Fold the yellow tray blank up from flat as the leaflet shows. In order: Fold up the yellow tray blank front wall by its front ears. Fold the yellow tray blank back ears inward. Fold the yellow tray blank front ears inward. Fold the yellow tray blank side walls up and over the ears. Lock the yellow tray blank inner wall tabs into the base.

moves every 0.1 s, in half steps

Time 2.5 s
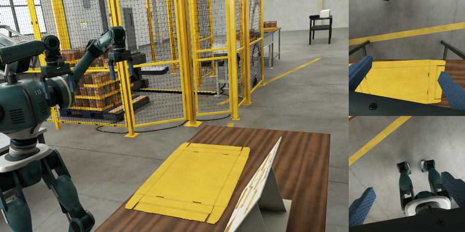C518 R372569585501600500437501422110e311528544 L430569651500600500562500579110e387535709

hold
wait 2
L500498500
B501501501
B505505502
B511510505
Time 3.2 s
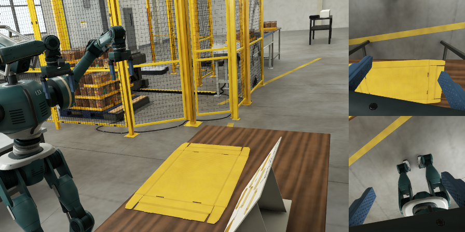C518 R373569586501600500437501422110e312528544 L430569651500600500562500579110e388535709

B516515508
B521519511
B525523512
B530527514
B533531516
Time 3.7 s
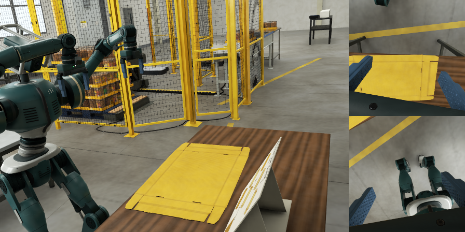C518 R388569589501600500440501420110e331528546 L443569657500600500559500581110e400535713

B536534518
B539536519
B540538520
B541539521
B542539521
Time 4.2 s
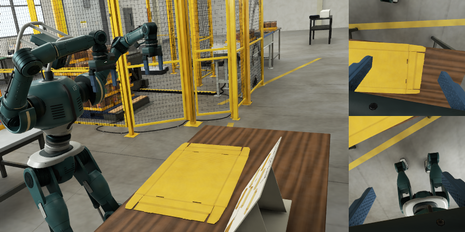C518 R418569598501600500446501416110e365528551 L469569669500600500553500585110e422535723

B542539521
B541539520
B539537520
B537535519
B534532517
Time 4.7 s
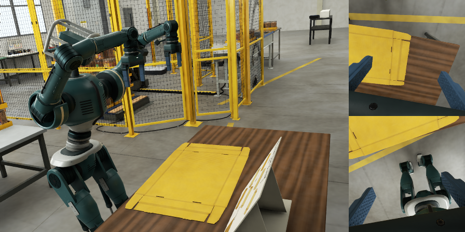C518 R450569610500600500452500412110e400528559 L495569685500600500547500588110e444535735

B531529515
B527525513
B523521512
B518516509
B513512507
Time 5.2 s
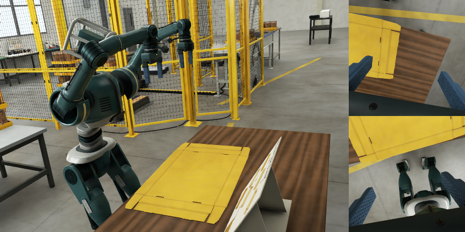C518 R472569620500600500457500410110e422528566 L513569697500600500542500591110e457535743

B508507504
hold
hold
hold
hold
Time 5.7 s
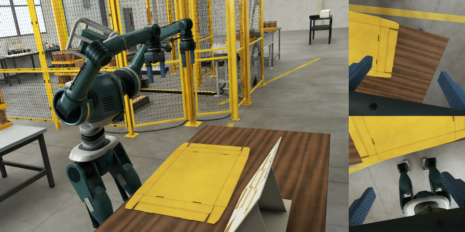C518 R474569621500600500458501409110e425528567 L514569699500600500541500591110e459535745

hold
hold
hold
L504498499497502497500
L511498499494502492500
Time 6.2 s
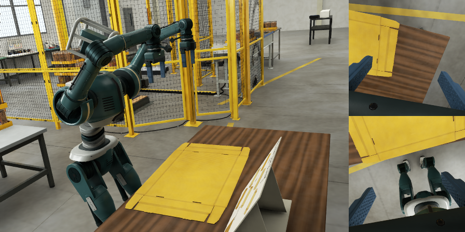C518 R474569622500600500458501409110e425528567 L515569699502600498542501591110e459535745

L515498498492504490500
L518496496490506485500e491508512
L522492495486506482500e488510515
L526490494485508479500e489514520
L531486494484510475500e490518522
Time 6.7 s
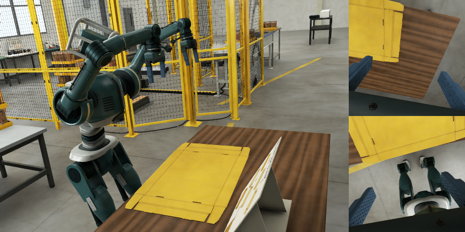C518 R474569622500600500458501409110e425529567 L521567698517598487548504588110e457538748

L535482493481510470500e489522526
L537476491478512465500e487526527
L539468492477514463500e486530529
L542460490478514459500e489534528
L542450488477514453500e490536529
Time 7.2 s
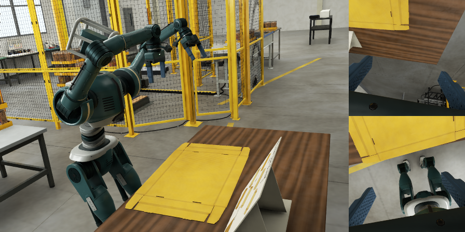C518 R474569622500600500457501409110e425529567 L531559695544583465559502581110e454545755

L542442488476516448500e490540530
L538430489475516444500e492544529
L532420490476516440500e495548526
L526412488477516438500e498552524
L519404491478514434500e501552521
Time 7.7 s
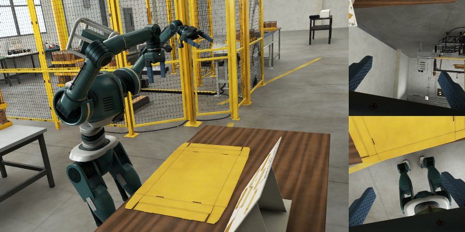C518 R474569622500600500457501409110e425529567 L540539692571541443567484572110e452556762

L513402491478512432500e504550518
L504408491483510431500e505544514
L501420490488508435500e506538510
L500436485492506436500e505528505
L501454482497502439500e503518503
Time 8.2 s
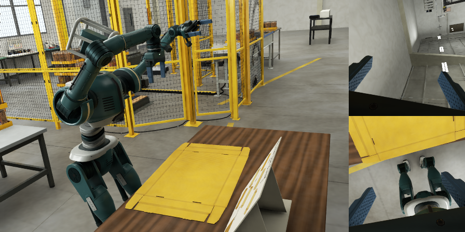C518 R474569622500600500457501409110e425529567 L541518689575489435554455571110e453566765

L498470477501500442500e501510502
L493486471504502445500e499504502
L486498467507504448500e496498501
L478508467507504448500e492494500
L469514469508506446500e496498501
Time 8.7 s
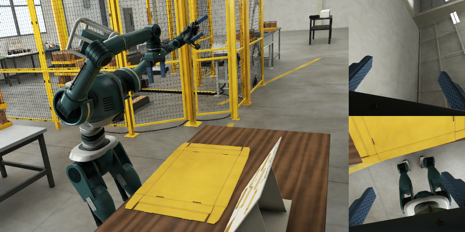C518 R474569622500600500458501409110e425529567 L537516681560458432527431567110e453567766

L454518469509508442500e498502501
L443524475511508435500e499508502
L439522482514506429500e505522503
L438524484518506430500e512532503
L444530483521504435500e514536502
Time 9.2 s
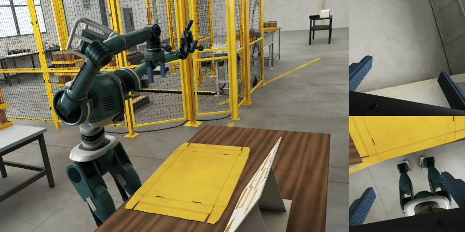C518 R474569622500600500458501409110e425528567 L522523675525442422484418556110e454571766

L449538480523502438500e516538500
L451548475524504438500e524540496
L450560468526508441500e524536494
L454572463530508442500e529532491
L458582462532510442500
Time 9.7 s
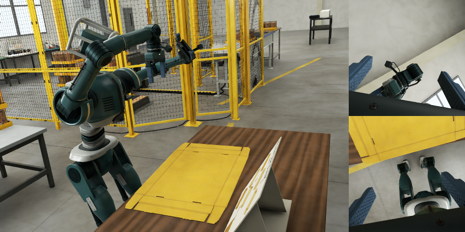C518 R474569622500600500457501409110e425529567 L510536668495455411447426541110e459580765

L462588463533512445500
L466598462535512447500
Re502500501 L474602466534514449500e529522485
L479606470536514449500e529516483
L486606476538514450500e531512483
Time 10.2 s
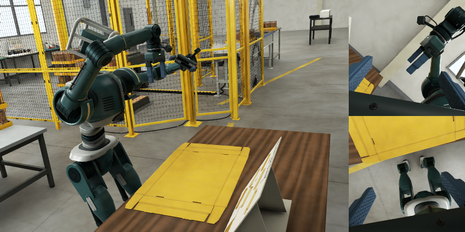C518 R474569622500600500458501409110e425528567 L502564658468497405418451529110e466586761

L493610480541514455500e530512481
L499604487540516457500e530510481
L506602493540514457500e531506477
L515598500540514459500e528504479
L519590505539512461500e526500480
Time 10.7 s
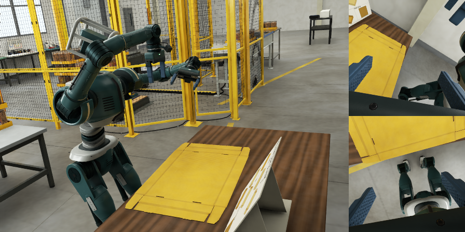C518 R474569622500600500458501409110e425528567 L503591656464543417407476528110e474588756

L525584509539512463500e524500481
L527576513538510466500e524498479
L533566517537510468500e524494479
L536558520537508470500
L536550522534508472500
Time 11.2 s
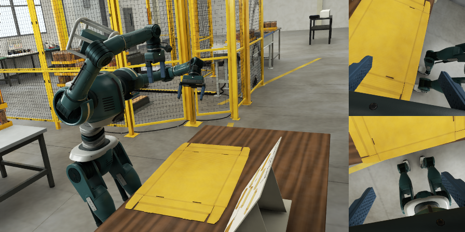C518 R474569622500600500458501409110e425529567 L511609660475576441405494532110e480588751

L535542524532506473500
L535536524529504475500
L534528521528504479500e514490487
L532522521526504480500
L530516520524504481500
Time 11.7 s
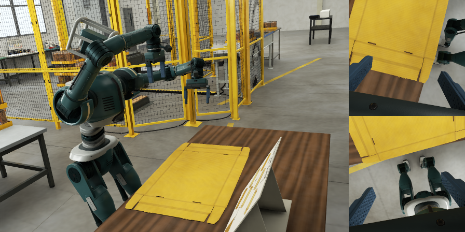C518 R474569622500600500458501409110e425528567 L520617666490592463407505536110e484586747

L526514519521502485500
L525508517516500488500
L519506513513500489500
L514504510511502490500
L511502507508502494500
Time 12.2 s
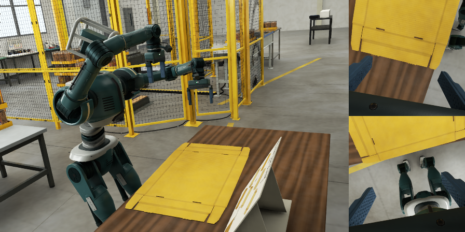C518 R474569622500600500458501409110e425528567 L525618670500597475408510539110e486586745

L507500504505500497500
L503500503
hold
hold
R501504496500502500460 L501502498501498498460
R503520474502516499500 L502510494498492499500
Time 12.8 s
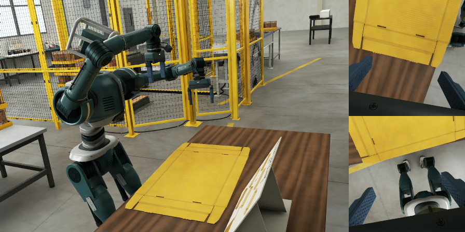C518 R474569621501600500457501410110e425529566 L526619670501597477408510538110e486585744

R504540447503534497500 L505522489496482501500
R506560421505554495500 L508532484494474500500
R508574405508566494500e457518420 L509538482491466502500
R508582399510572494500e452522421 L511540482491464502500e497504503
R506584398512574495500e453526426 L509544482493462504500
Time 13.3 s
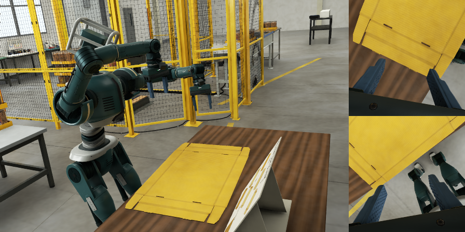C518 R476585601506600505420508440070e417533549 L528627667506596472402511514070e485588745

R508584399513576497500e456530433 L509544482493462504500
R509586401515580498500e458534439 L509546480492460506500
R508588405517582498500e460536446 L509546482494460509500
R508590407516582500500e464538449 L508546484493460511500
R507592409518584501500e470548451 L508548484493458513500
